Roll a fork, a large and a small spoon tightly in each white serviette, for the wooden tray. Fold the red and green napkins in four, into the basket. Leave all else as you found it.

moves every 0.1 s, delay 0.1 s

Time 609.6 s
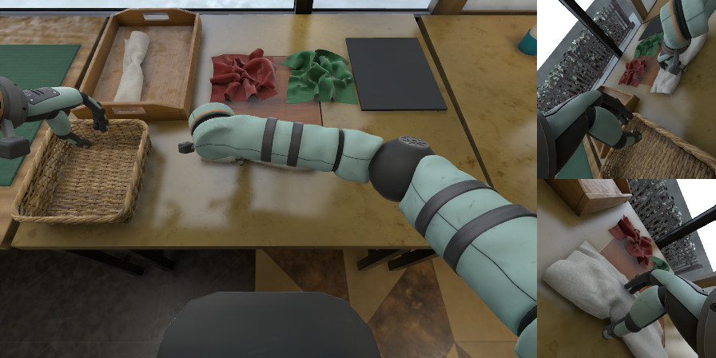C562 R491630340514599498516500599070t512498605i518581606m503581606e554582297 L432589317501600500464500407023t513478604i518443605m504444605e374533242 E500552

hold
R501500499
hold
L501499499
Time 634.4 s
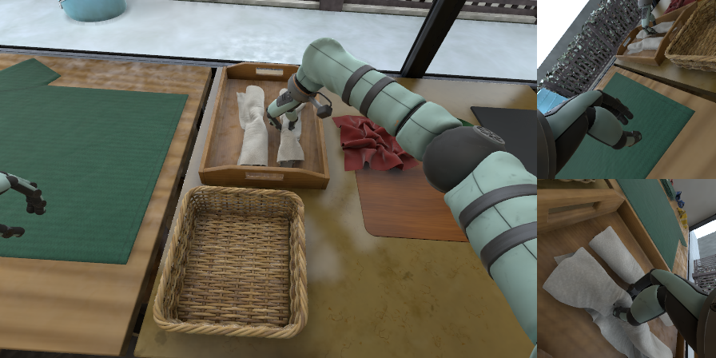C554 R519615372521597513402521507000t513526604i519537604m504540605e574564307 L422588293501600500478500402023t513478604i518443605m504444605e380518211 E491539

hold
R501499498500500504500
R503499498500500510500
R505498499501500515500
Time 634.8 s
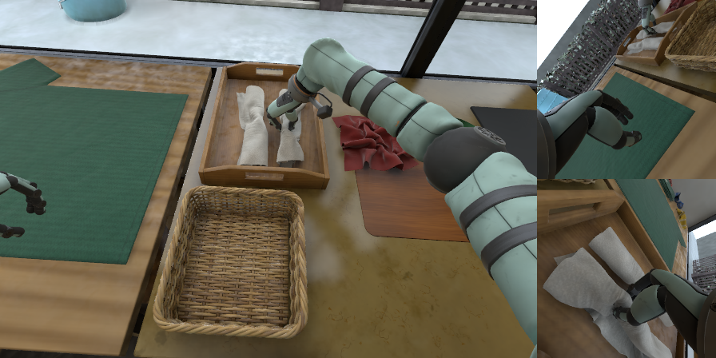C554 R519615372517598513402516507000t513527604i519537604m504540605e576566306 L422588293501600500478500402023t513478604i518443605m504444605e380518211 E491539

R505499499502500516500
R504500498501500513500
R503500499
hold
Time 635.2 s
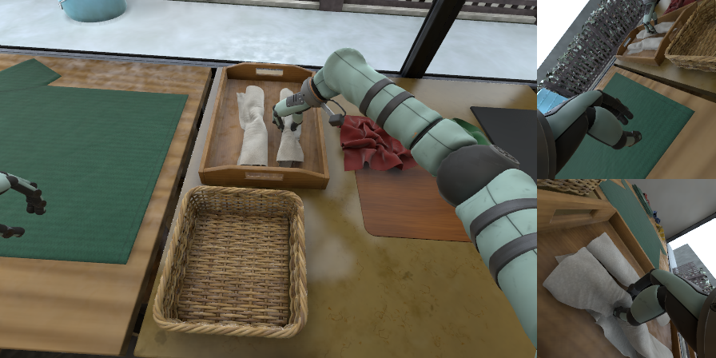C554 R520615372498599514400497507000t513527604i519538604m504540605e581571304 L422588293500600500478500402023t513478604i518443605m504444605e380518212 E491539

hold
R501500499
hold
R501498499
